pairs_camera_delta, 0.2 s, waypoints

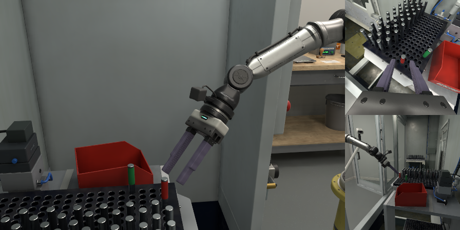R 5 119 666, -57 81 -12, -59 -30 75, 40. Camera 1431, 0 -93 -37

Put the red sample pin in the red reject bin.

position x=-18 y=+25 z=-5 rotation rx=-0.1 ry=+0.0 rz=+0.1
